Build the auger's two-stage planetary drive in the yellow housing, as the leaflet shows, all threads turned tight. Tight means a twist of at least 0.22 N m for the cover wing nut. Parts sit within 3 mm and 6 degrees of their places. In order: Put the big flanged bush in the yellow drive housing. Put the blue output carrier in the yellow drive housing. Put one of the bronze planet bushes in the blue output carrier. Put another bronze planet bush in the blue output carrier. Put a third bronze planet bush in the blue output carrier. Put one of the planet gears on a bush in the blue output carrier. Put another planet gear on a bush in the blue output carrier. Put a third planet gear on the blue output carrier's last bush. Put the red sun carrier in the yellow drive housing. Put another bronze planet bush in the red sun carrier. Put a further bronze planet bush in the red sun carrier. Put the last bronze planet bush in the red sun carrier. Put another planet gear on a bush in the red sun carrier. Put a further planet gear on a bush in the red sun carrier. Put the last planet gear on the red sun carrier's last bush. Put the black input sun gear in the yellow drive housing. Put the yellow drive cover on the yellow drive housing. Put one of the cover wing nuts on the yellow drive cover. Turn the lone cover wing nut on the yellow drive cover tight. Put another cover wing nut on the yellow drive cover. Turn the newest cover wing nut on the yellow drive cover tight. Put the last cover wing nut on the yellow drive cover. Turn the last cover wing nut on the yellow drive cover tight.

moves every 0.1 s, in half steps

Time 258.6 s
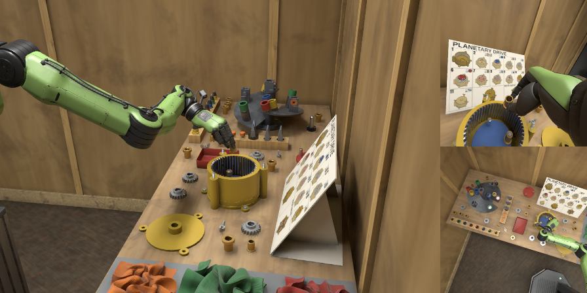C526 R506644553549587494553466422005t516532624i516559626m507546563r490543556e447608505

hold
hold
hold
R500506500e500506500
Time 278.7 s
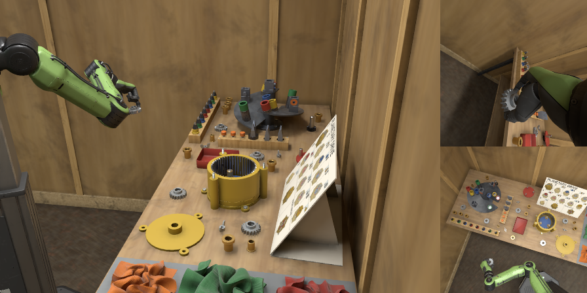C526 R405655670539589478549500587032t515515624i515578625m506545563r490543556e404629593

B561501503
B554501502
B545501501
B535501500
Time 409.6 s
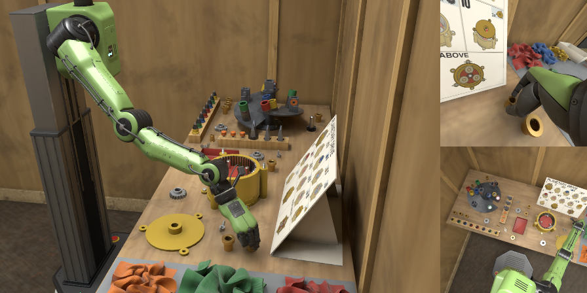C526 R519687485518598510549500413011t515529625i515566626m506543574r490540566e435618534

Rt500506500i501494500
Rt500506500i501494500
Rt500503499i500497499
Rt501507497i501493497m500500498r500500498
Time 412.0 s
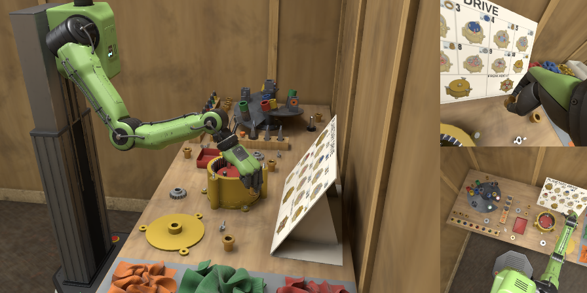C526 R522658516513598512566500425006t515533624i515562625m506545562r490543556e429629543

R478454594502480500500
R469472597502478500500
R463486598502476500500
R457494599502474500500
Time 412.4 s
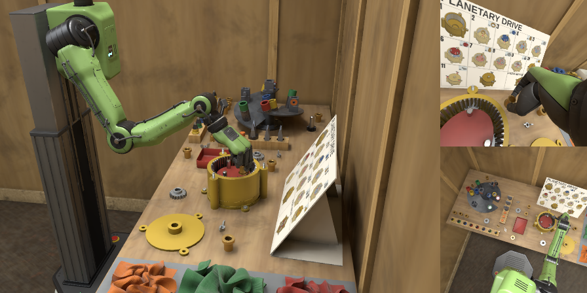C526 R514653536511598515577501436006t515533624i515562625m506545562r490543556e424635552

R454494595502476498500
R451494586502478498500
R452492575502480498500
R461492555502486498500
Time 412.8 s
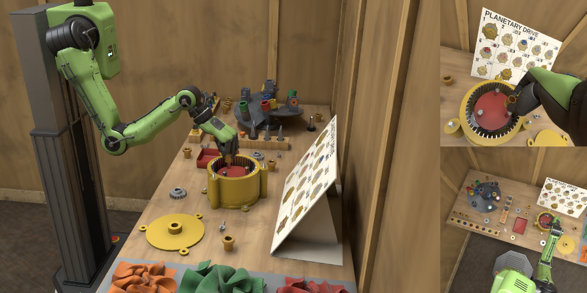C526 R503651553510598517586500449006t515533624i515562625m506545562r490543556e415642562

R473494539502490500500
R487496521
hold
hold
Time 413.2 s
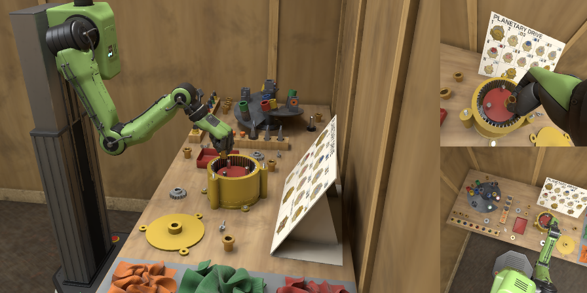C526 R501650556510598518587500452006t515533624i515562625m506545562r490543556e413643566

hold
hold
R506506515500494500500
R512514530500488500500
R517522542500482500500
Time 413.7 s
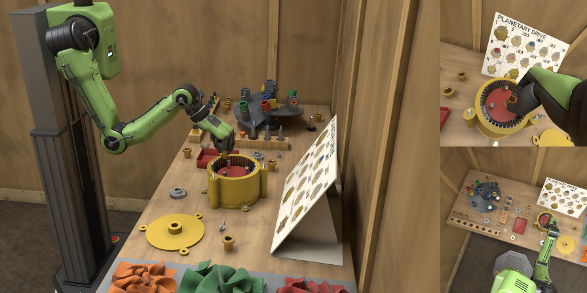C526 R502652559509598519589501455006t515533624i515562625m506545562r490543556e413643568

R520528549500480500500
R515528540500484498500
R509524525500492498500
R503516510
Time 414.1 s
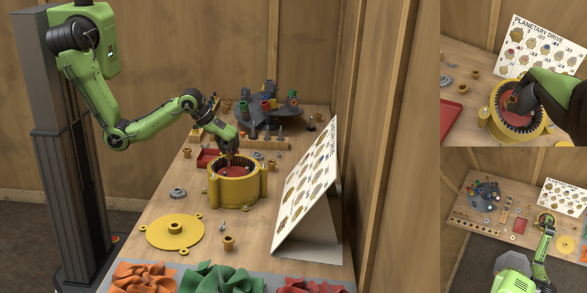C526 R505657567507598519594500465006t515533624i515562625m506545562r490543556e413643575

R499506504
R500500502500500500500
hold
hold
Rt502510497
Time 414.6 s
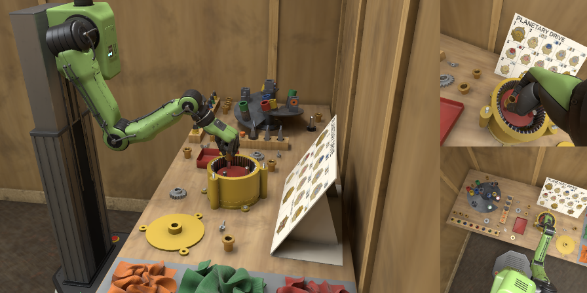C526 R505658568507598520594500466006t515533624i515562625m506545562r490543556e413644575

hold
R500502500
R500504500
R500506500
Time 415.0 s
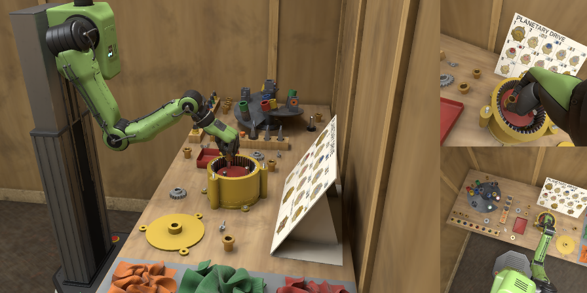C526 R505659568507598520594500466006t516533624i515562625m506545562r490543556e413644575

R500506500
R498508500
R498508500
R500506500
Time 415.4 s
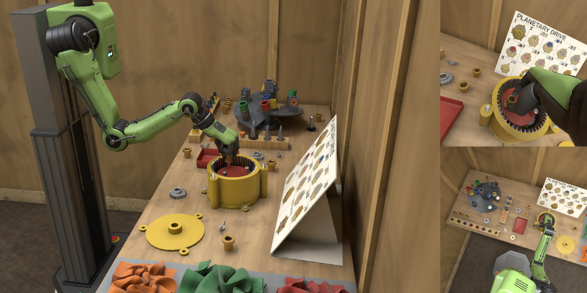C526 R505660568507598520594500466006t516533624i515562625m506545562r490543556e412644575

R500506500
R500508500
R500508500
R500510500
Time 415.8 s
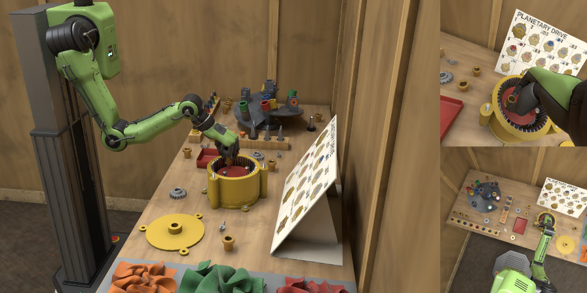C526 R505662567507598520594500466006t516533624i515562625m506545562r490543556e412644575

R500510500
R500510500
R500510500
R500512500
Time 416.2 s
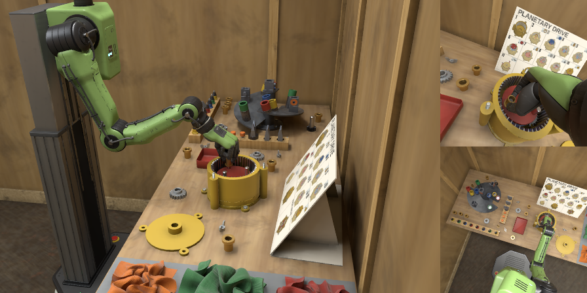C526 R505664567507598519594500466006t516533624i515562625m506545562r490543556e411644575

R500512500
R500510500
R500508500
R500506500
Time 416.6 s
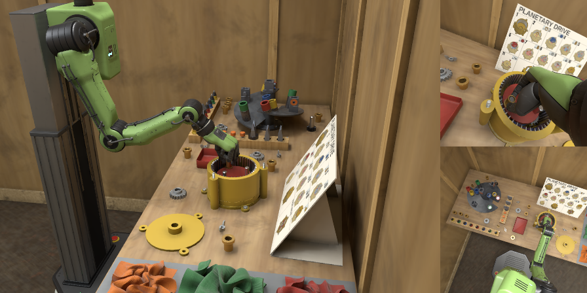C526 R505667567507598519594500465006t516533624i515562625m506545562r490543556e410645575

hold
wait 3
Rt500505499i501495499
Rt499500500i500499500
Rt500498500i500501500
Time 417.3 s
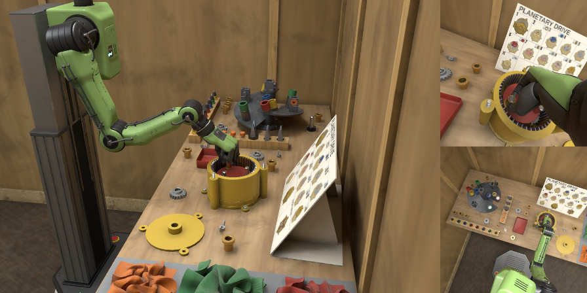C526 R505667567507598519594500465007t515532624i515563626m506545562r490543556e410645575

Rt501498500i500502500
Rt501499500
hold
hold
Rt500499500m500499505r500498504
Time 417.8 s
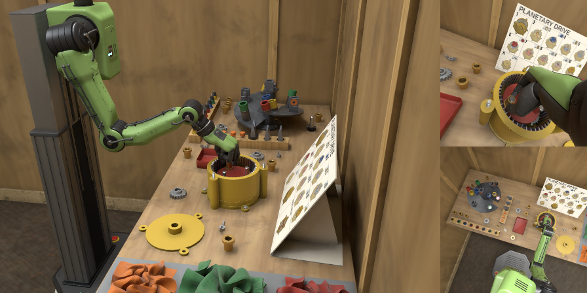C526 R505667567507598519594500465010t516530625i515565626m506545562r490543556e410645575

R500490500m500499504r500497506
R500470498t499499500m500499508r500498508
R513448492498500500500t499499500m500500505
R533434482496498501500m500500503r500500504
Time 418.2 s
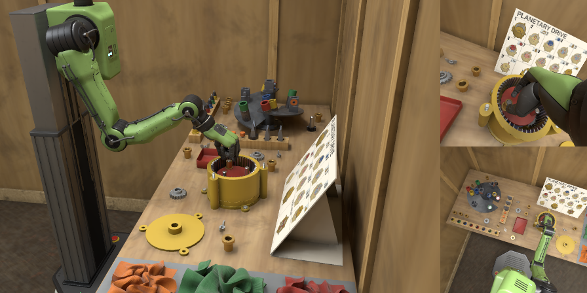C526 R506661567507598519594500465010t515529624i515565626m507543570r490540563e413644575

R555434481494494503500m500500502
R576448488489484505500m500500502
R575462496488480502500r500500501
R559474499490484501500m500500502
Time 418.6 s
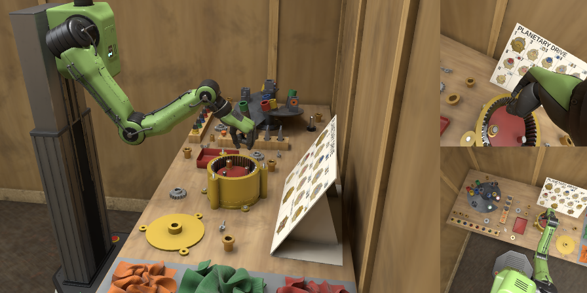C526 R519650564504599513597500474011t515529624i515565626m507543572r490540566e429636571

R534484500494490501500m500500502
R514492502
hold
hold
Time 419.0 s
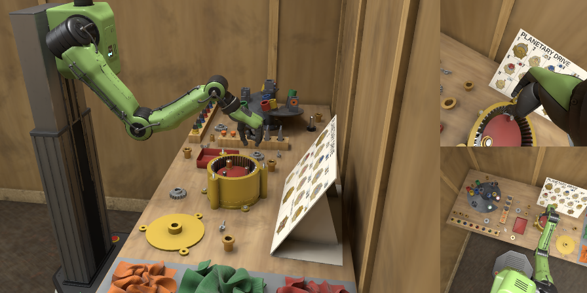C526 R524647564502599510598500479011t515529624i515565626m507543574r490540566e434632571

hold
R500500500 B498500503
B493500512
B486500526
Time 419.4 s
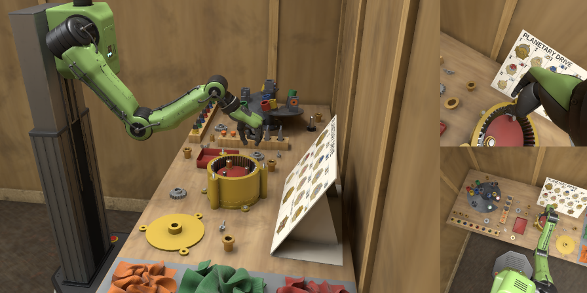C526 R524648567502599510598500481011t515529624i515565626m507543574r490540566e433633572

R498498504 B478499540
B471499552
R498498504 B465498561
B462498569
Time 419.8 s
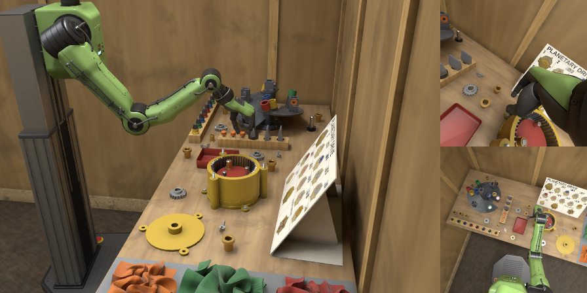C526 R517648593501599511600500497011t515529624i515565626m507543574r490540566e428633582

B459497575
R500498500 B457497577
R500498502500498500500 B456497576
B458497574
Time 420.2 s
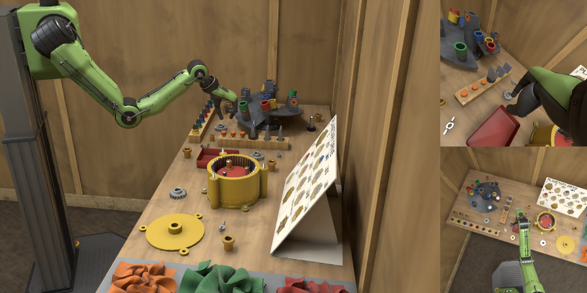C526 R501647627498599510598500520011t515529624i515565626m507543574r490540566e417632597

B461497570
B465498561
R502502498 B470498551
B477499540
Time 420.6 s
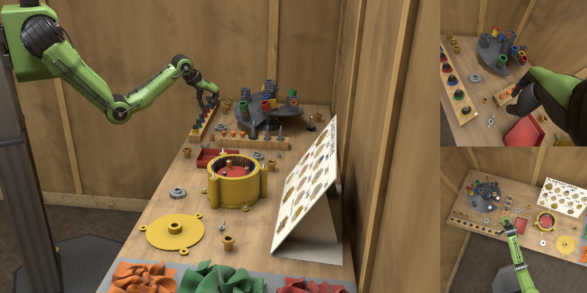C526 R483647651497599510593500537011t515529624i515565626m507543574r490540566e406632606

B484499528
R502502500500502500500 B492499514
R504502499
hold
